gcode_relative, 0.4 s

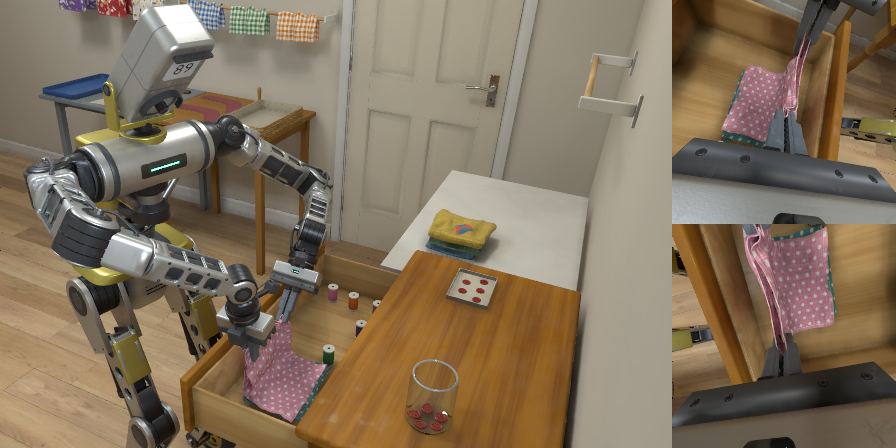R 429 -41 828, -5 20 -98, 97 26 0, 3. L 397 86 839, 17 -64 -75, -95 -32 6, 3. Base. Camera 1135 -681 1644, -55 70 -46, 77 64 5

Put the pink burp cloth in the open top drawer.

T1 G91 G1 X-6.2 Y-2.8 Z-15.9 A0.4 B0.2 C0.0 S1.9
T2 G91 G1 X-7.0 Y-3.0 Z-17.0 A-0.5 B-0.3 C-0.1 S1.0
